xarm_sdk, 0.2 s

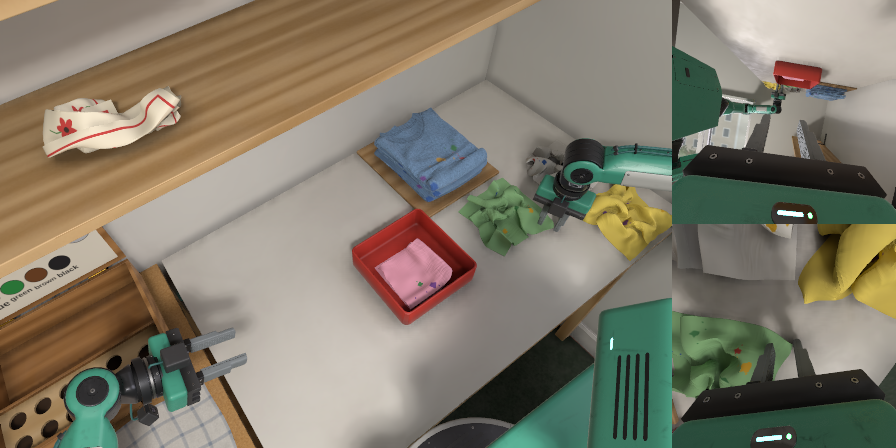R 437 -439 14, 0 1 -100, -92 -40 -1, 27. L 485 316 208, -4 -94 -34, 100 -4 -1, 40. Base. Camera 134 279 938, 52 -26 -81, -53 -84 -7
right.set_servo_cartesian([436.6, -438.5, 13.5, -179.7, 0.5, -66.4])
right.set_gripper_position(211)
left.set_servo_cartesian([485.0, 315.7, 208.2, -179.1, 69.8, 88.3])
left.set_gripper_position(311)
base.move(0.0, 0.0, 0.0)

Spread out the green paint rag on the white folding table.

right.set_servo_cartesian([437.6, -437.2, 12.3, -179.7, 0.5, -66.4])
right.set_gripper_position(158)
left.set_servo_cartesian([485.2, 315.5, 208.1, -179.1, 69.8, 88.4])
